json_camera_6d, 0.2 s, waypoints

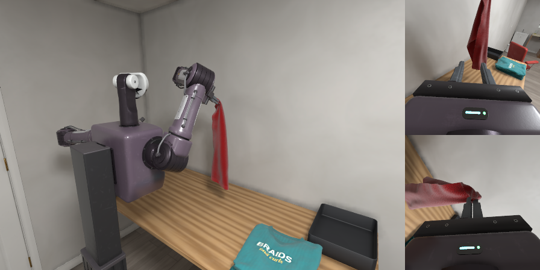R 80 -195 1215, 63 34 70, 44 -90 3, 3. L -258 4 1366, 99 15 -2, -6 24 -97, 39. Base. Camera 779, 0 -97 -24
{"right": {"position": [0.080, -0.195, 1.215], "rotation": [-0.634, -0.289, 0.718, 0.445, -0.895, 0.033], "gripper": 0.003}, "left": {"position": [-0.258, 0.004, 1.366], "rotation": [0.137, -0.960, -0.246, -0.059, 0.240, -0.969], "gripper": 0.039}, "base": [0.000, 0.000, 0.000]}

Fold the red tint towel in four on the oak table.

{"right": {"position": [0.077, -0.196, 1.217], "rotation": [-0.635, -0.284, 0.718, 0.439, -0.898, 0.034], "gripper": 0.000}, "left": {"position": [-0.260, 0.004, 1.368], "rotation": [0.135, -0.960, -0.245, -0.058, 0.239, -0.969], "gripper": 0.039}, "base": [0.000, 0.000, 0.000]}
